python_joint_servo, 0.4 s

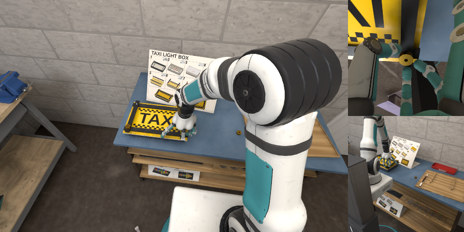R joints -29 22 121 0 37 169, 450 214 88, 0 0 -100, -77 -64 -1, 34, tips 0 -26 146, 98 -32 141, 13 19 144, -14 22 146, -97 -32 141. Torso joints 718. Base. Head 8 53. Camera 15 199 796, 59 8 -80, 14 -99 0
arm.servo_j([-0.498, 0.377, 2.117, 0.004, 0.641, 2.945])
arm.gripper.move(0.034)
arm.move_thumb(0.000, -0.026, 0.146)
arm.move_index(0.098, -0.032, 0.141)
arm.move_middle(0.013, 0.019, 0.144)
arm.move_ring(-0.014, 0.022, 0.146)
arm.move_little(-0.097, -0.032, 0.141)
torso.move(0.718)
base.move(0.000, 0.000, 0.000)
head.move(0.140, 0.926)

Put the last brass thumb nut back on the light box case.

arm.servo_j([-0.480, 0.340, 2.119, 0.003, 0.678, 2.893])
arm.gripper.move(0.038)
arm.move_thumb(0.000, -0.027, 0.146)
arm.move_index(0.112, -0.036, 0.131)
arm.move_middle(0.016, 0.022, 0.146)
arm.move_ring(-0.016, 0.022, 0.147)
arm.move_little(-0.112, -0.036, 0.130)
base.move(0.000, 0.000, -0.001)
head.move(0.138, 0.926)
